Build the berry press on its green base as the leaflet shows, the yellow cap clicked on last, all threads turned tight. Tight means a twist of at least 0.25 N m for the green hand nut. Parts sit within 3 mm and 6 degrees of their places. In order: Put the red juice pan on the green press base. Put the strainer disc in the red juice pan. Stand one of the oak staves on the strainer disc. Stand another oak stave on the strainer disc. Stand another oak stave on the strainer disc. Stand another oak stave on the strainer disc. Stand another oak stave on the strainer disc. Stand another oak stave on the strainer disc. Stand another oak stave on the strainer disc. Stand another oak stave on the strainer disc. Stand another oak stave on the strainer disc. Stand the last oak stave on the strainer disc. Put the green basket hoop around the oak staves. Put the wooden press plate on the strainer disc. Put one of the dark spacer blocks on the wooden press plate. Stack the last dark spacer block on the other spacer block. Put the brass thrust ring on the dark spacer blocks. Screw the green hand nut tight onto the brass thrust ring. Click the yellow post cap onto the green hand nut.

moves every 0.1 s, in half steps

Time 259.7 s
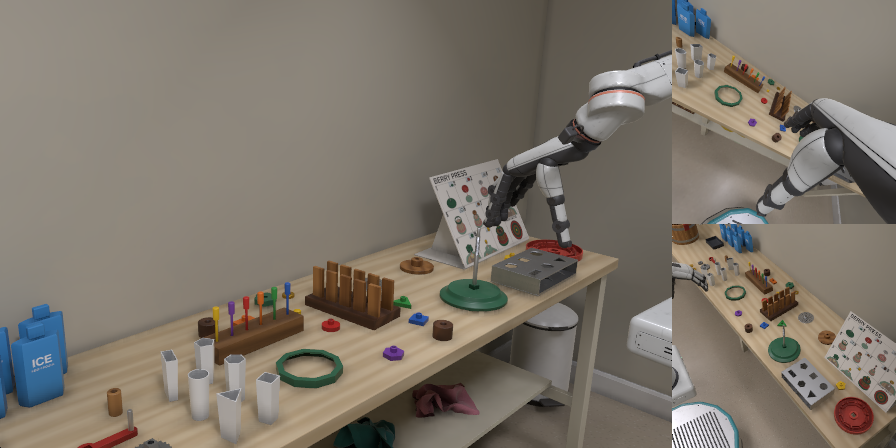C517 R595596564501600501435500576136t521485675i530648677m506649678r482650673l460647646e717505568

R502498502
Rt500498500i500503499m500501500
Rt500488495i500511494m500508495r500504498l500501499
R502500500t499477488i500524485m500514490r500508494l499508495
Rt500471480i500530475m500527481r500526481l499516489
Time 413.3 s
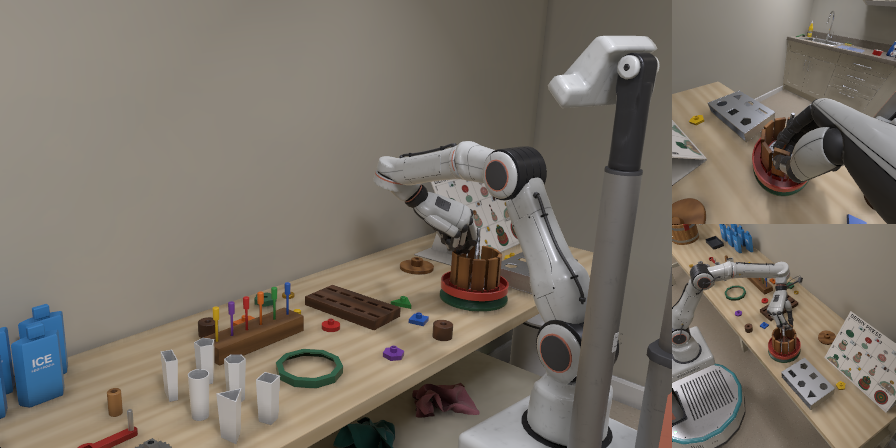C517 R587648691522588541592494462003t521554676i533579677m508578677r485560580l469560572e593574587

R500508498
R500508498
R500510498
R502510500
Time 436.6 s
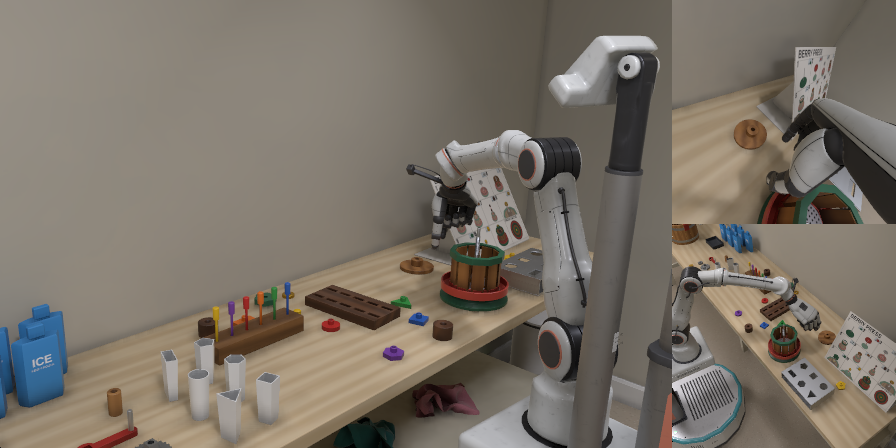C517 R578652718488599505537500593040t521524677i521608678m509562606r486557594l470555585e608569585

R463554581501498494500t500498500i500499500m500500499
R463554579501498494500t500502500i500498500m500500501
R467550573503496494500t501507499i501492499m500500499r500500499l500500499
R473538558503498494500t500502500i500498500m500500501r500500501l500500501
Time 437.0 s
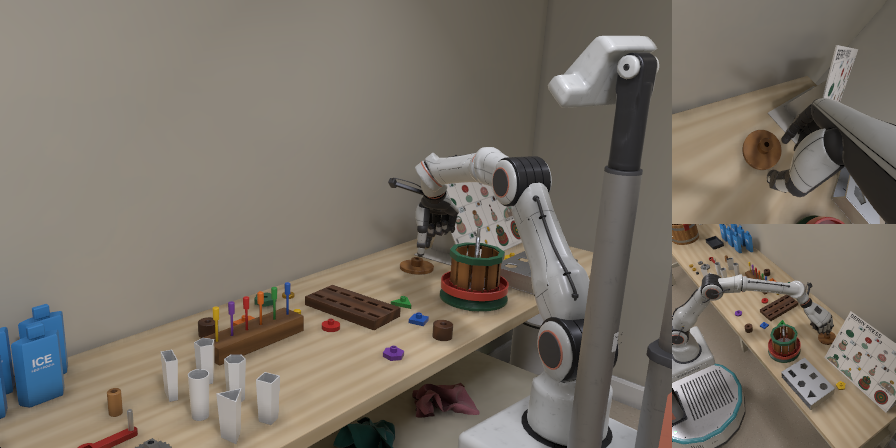C517 R571665735493600503535500594035t521527677i522604678m509562605r486557593l470555584e601583603

R481524539t500501500r500500501l500500501
R491510519m500500501
hold
R502496500502498500500
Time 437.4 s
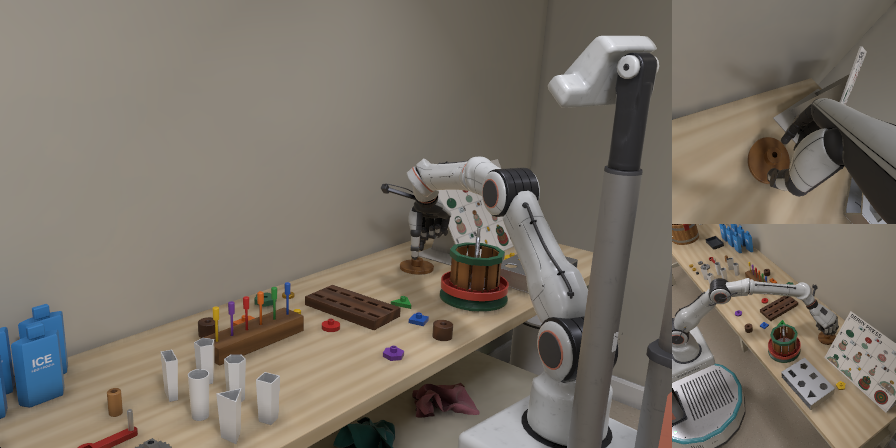C517 R568668741495600503534499594034t521528677i522605678m509562606r486557594l469555585e598589608

hold
hold
hold
R500498498
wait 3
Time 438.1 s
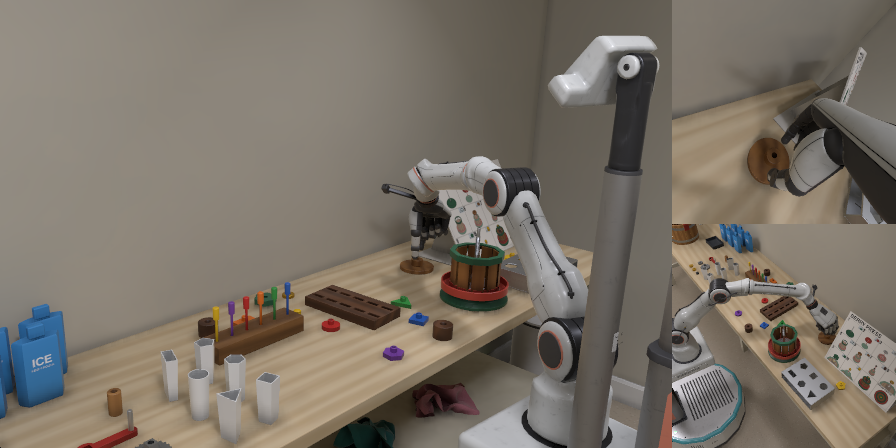C517 R568668741495600504534498594034t521528677i522605678m509562606r486557594l469555585e598589608

R499514506
R500532512500502500500
R501538508
R502526502
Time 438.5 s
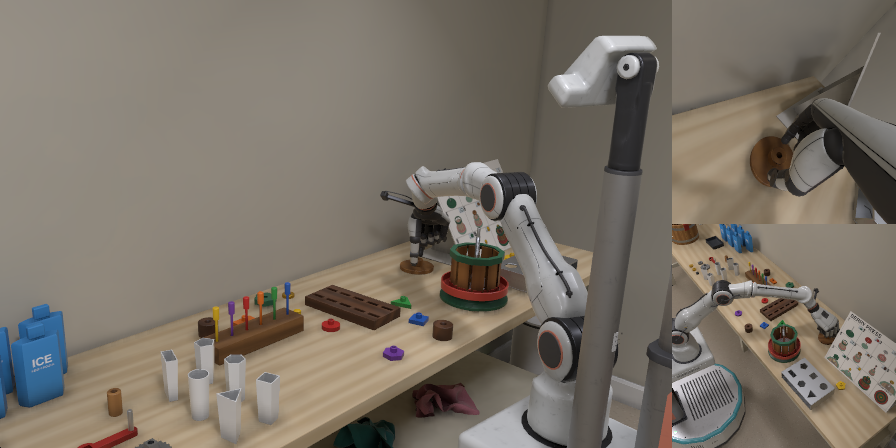C517 R568675743495600503534499594034t521528677i522605678m509562606r486557594l469555585e597592611

R500510498
R500502498
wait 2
Rt500506500i500494500
Rt500512500i500489500
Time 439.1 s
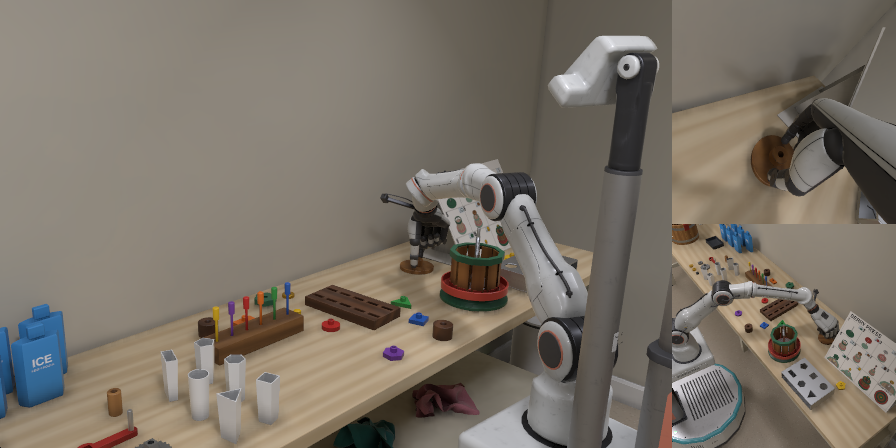C517 R568676743495600504534498594034t521528677i522605678m509562606r486557594l469555585e597592611

Rt500512500i500488500
Rt500507500i500493500
Rt500505498i500493498m500500498r500500498l501500498
Rt501516495i502483494m500500495r500500496l501501496
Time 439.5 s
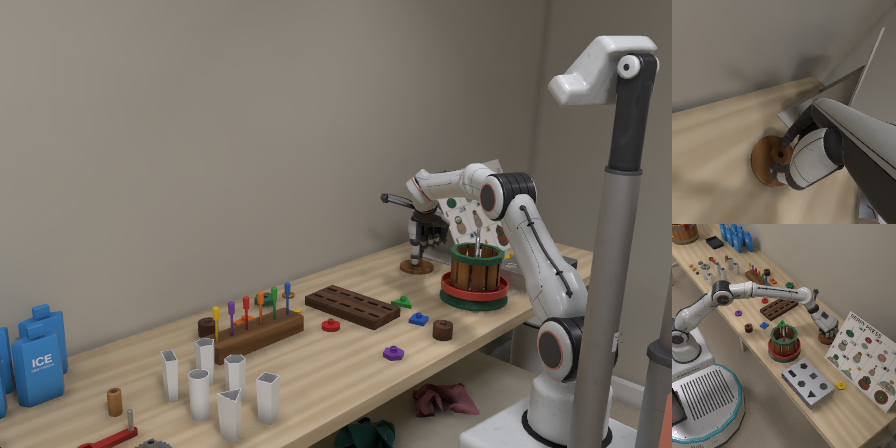C517 R568676743495600504534498594018t521539677i522595679m509562606r486557594l469555585e597592611

Rt503527491i504473490r500500496
Rt503529491i504474491m500500495r500500496l501501496
Rt504529491i504474491m500500495r500500496l501501496
Rr500500496
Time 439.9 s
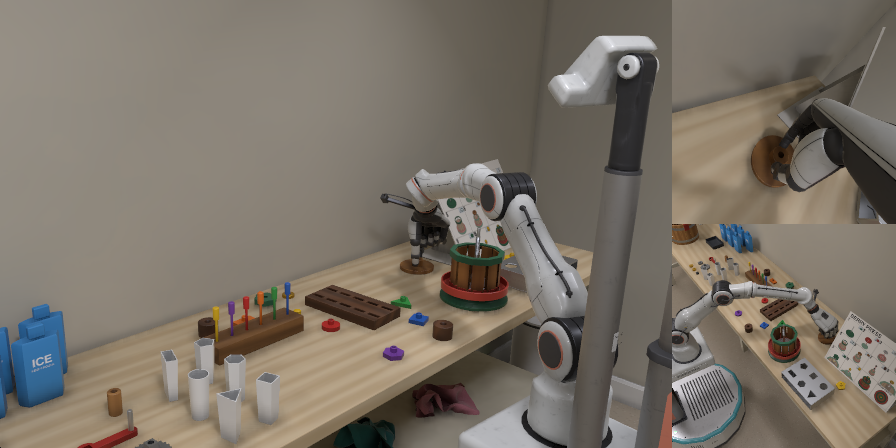C517 R568676743495600504534498594015t520540676i522591677m509562599r486557588l470557579e597592611

Rm500500496r500501496l500501497
Rm500500496r500501496l500501497
hold
R500486498m500500496r500501496l500501497
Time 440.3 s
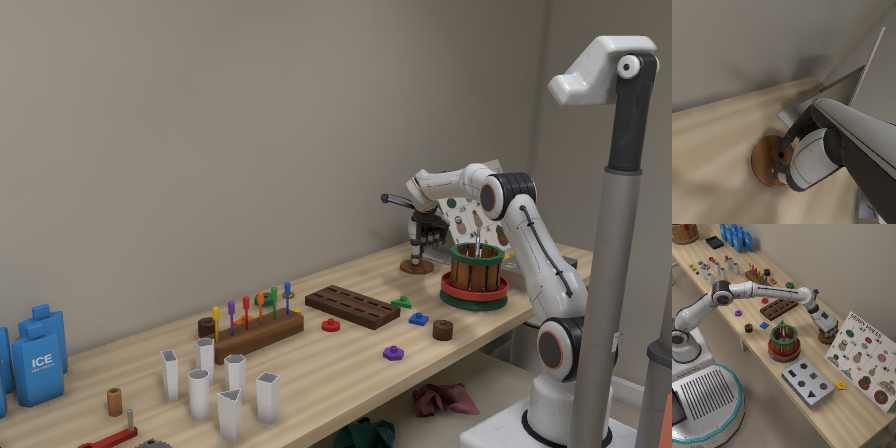C517 R568676743495600504534498594015t520540676i522591677m509562594r486558583l469558575e597592611

R500466498
R501438496m500501497r500501497l500501498
R503414492t505529491m500502498r499502498
R509398483
